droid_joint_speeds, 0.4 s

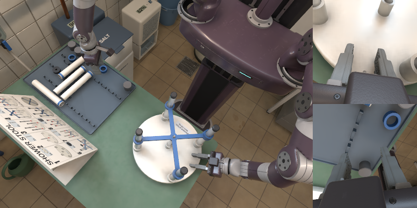R joints 49 64 26 77 3 20 5, 308 -467 135, -6 10 -99, -84 -54 0, 50. L joints 27 105 10 77 -88 -57 -14, 363 130 46, 30 -79 -53, -93 -36 0, 36. Torso joints 984. Base. Camera 648 16 968, -39 -18 -90, -60 79 10

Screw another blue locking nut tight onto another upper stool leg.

[0.35, 0.34, 0.06, -0.25, -0.04, -0.35, -0.73, 0.47, 0.00, 0.00, 0.00, 0.00, 0.00, 0.00, 0.00, 0.61, 0.000, 0.000, 0.000, 0.000]
